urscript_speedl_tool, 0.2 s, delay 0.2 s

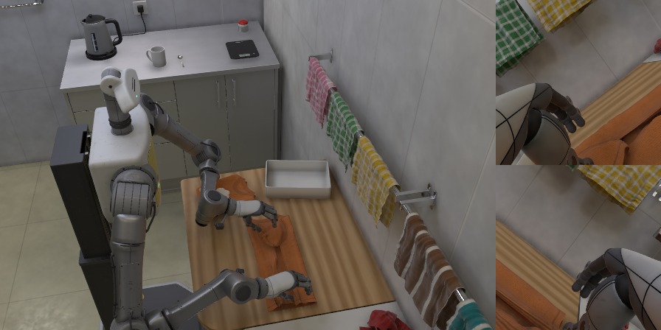R 122 1326 964, 50 85 15, 82 -52 25, 44, tips 14 21 134, 25 81 135, 7 81 135, -11 82 131. L 30 1316 1247, 48 87 4, -87 49 -6, 45, tips 14 -20 134, 25 -81 135, 6 -82 136, -11 -81 131. Base. Camera 1400, -2 63 77, 100 3 0

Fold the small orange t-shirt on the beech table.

speedl(in_tool([0.008, -0.029, -0.027, 0.26, 0.14, -0.41]), a=5) # right
rq_move(146) # right
set_thumb([0.000, 0.000, 0.000]) # right
set_index([0.000, 0.000, 0.000]) # right
set_middle([0.000, 0.000, 0.000]) # right
set_ring([0.000, 0.000, 0.000]) # right
speedl(in_tool([0.100, -0.046, 0.002, -0.28, 0.13, 0.43]), a=5) # left
rq_move(144) # left
set_thumb([0.000, 0.000, 0.000]) # left
set_index([0.000, 0.000, 0.000]) # left
set_middle([0.000, 0.000, 0.000]) # left
set_ring([0.000, 0.000, 0.000]) # left
set_base([0.000, 0.000, 0.00])
